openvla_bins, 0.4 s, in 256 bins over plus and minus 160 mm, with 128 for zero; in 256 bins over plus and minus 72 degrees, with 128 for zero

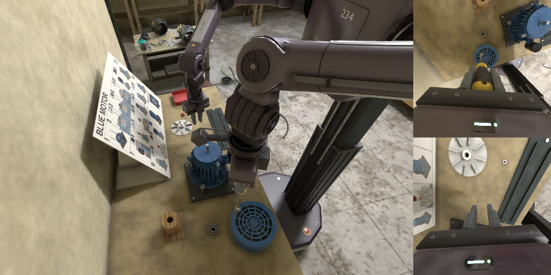R -44 -80 994, 2 66 75, 83 -43 35, 22. L 78 98 490, 4 65 76, 20 -75 63, 33. Base. Camera 821, -3 -66 -75

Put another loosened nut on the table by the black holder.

121 146 50 128 112 109 51 128 128 128 128 128 128 0 128 128 128
